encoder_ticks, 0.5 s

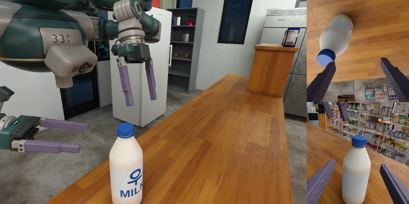R joints -21 60 -23 127 63 4 155, 322 -112 1160, 72 67 -17, 68 -73 0, 80. L joints 88 26 -79 104 -105 89 -110, 388 44 1226, 32 -12 -94, 13 99 -9, 80. Torso joints 781. Camera 656 -317 1387, -50 79 -36, 83 55 3
1812,2726,1781,3494,2768,2090,3810,80,3053,2341,1152,3233,848,3065,797,80,781

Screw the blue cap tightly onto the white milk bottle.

1813,2732,1777,3496,2811,2097,3770,80,3047,2383,1155,3284,834,3057,806,80,780
